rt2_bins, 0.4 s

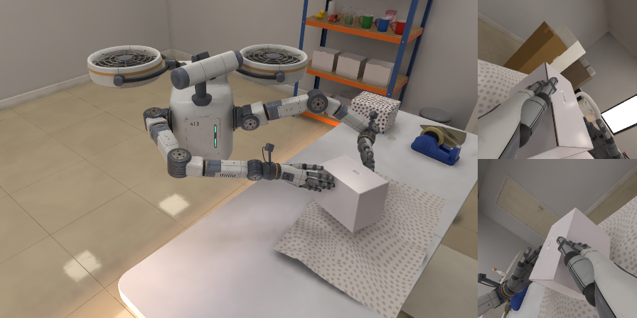R 297 393 949, -61 79 -7, 79 60 -12, 30, tips 55 104 75, 27 142 99, 4 154 100, -17 142 101, -39 121 88. L 280 530 957, 35 -93 -10, -93 -36 12, 30, tips 55 -104 74, 26 -143 97, 4 -154 101, -18 -145 98, -39 -121 88. Camera 1320 13 1694, -82 9 -57, 9 100 2

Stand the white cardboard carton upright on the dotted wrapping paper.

0 129 131 104 129 129 126 179 128 128 128 128 129 126 128 128 128 128 128 128 128 128 128 129 131 104 128 128 128 218 128 128 128 128 128 128 128 129 128 128 128 128 128 128 128
